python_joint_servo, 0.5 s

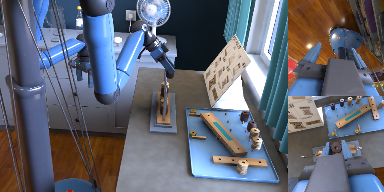R joints -24 2 131 -38 -109 45, 469 -182 246, 49 -42 -77, -66 -75 0, 36. L joints 6 -29 132 0 -103 0, 256 233 64, 0 0 -100, 10 -100 0, 94. Torso joints 744. Base. Camera -476 -1188 832, 55 69 -47, 80 -60 4
right.servo_j([-0.427, 0.042, 2.284, -0.670, -1.907, 0.777])
right.gripper.move(0.036)
left.servo_j([0.103, -0.499, 2.300, 0.004, -1.799, -0.002])
left.gripper.move(0.094)
torso.move(0.744)
base.move(0.000, 0.000, 0.000)

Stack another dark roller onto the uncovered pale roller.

right.servo_j([-0.478, 0.051, 2.251, -0.687, -1.913, 0.823])
right.gripper.move(0.000)
